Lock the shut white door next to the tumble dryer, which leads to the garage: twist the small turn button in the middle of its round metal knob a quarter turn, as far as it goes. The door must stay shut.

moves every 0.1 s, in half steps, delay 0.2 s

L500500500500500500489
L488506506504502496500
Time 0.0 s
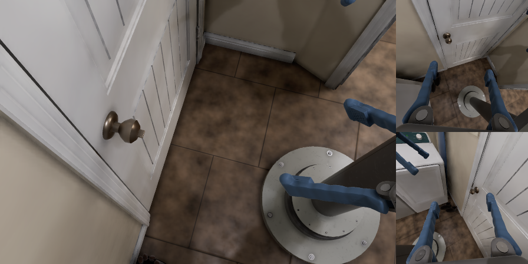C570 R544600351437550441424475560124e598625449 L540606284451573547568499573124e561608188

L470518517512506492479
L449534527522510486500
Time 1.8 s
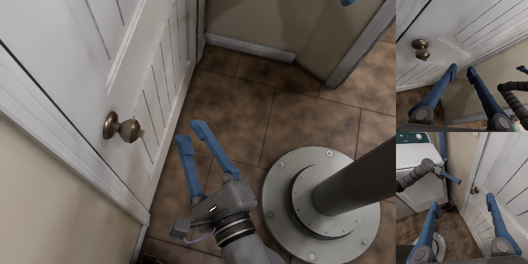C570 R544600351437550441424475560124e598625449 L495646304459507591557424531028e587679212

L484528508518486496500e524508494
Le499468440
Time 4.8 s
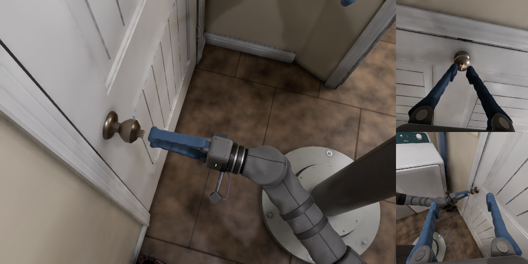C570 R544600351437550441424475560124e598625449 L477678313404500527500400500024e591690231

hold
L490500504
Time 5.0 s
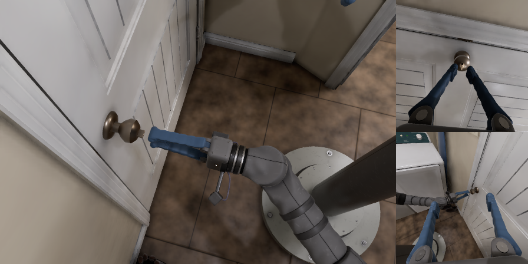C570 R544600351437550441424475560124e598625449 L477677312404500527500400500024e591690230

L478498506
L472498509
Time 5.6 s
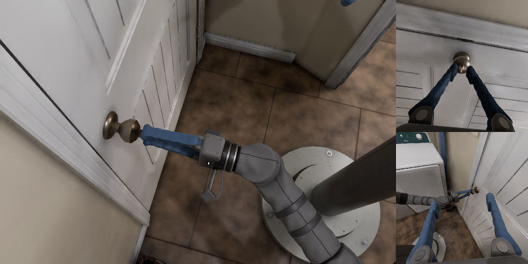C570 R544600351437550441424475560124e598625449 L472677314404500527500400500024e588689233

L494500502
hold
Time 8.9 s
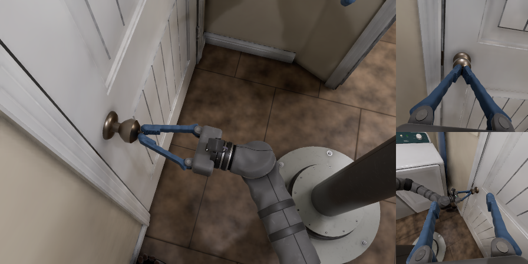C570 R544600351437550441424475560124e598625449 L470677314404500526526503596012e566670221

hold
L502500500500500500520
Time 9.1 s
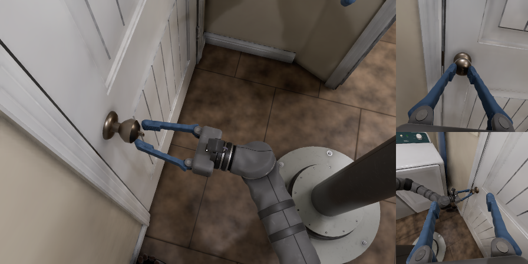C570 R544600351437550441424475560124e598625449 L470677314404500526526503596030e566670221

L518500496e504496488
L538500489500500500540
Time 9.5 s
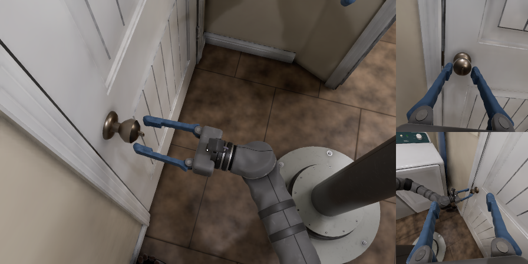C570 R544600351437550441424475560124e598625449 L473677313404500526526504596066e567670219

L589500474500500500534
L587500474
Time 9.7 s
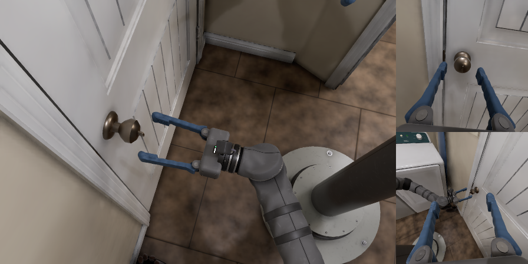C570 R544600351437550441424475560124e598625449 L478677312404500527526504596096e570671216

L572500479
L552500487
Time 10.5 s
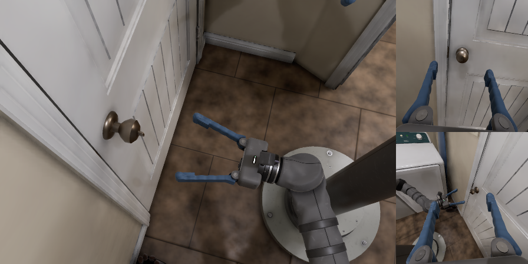C570 R544600351437550441424475560124e598625449 L494677307404500527527504596124e578673209

hold
hold
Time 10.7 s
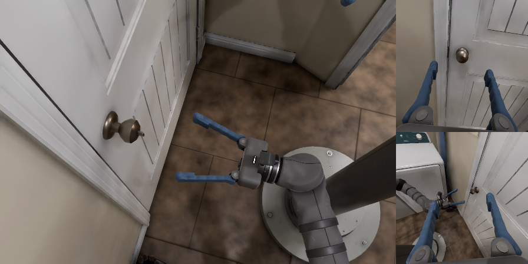C570 R544600351437550441424475560124e598625449 L494677307404500527527504596124e578673209

hold
hold
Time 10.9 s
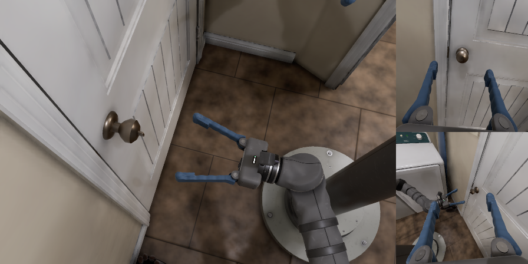C570 R544600351437550441424475560124e598625449 L494677307404500527527504596124e578673209

hold
hold
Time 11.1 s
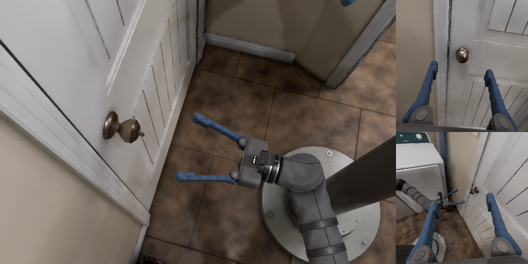C570 R544600351437550441424475560124e598625449 L494677307404500527527504596124e578673209

done
